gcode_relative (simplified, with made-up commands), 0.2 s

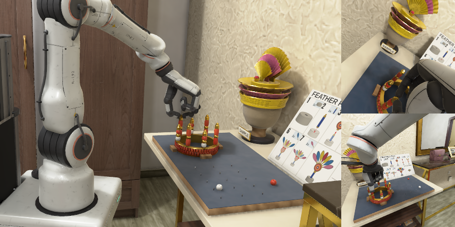R 361 400 125, 0 1 -100, 97 25 0, 0, tips 24 51 155, 26 79 157, 9 63 98, -14 59 88, -31 58 79. Camera 378 -963 527, -4 96 -27, 100 6 6

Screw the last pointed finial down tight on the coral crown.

G91 G1 X0.0 Y0.0 Z0.0 A0.0 B0.0 C0.0 S3.2
M100 (thumb) -0.7 -10.3 2.8
M100 (index) -2.3 9.7 2.2
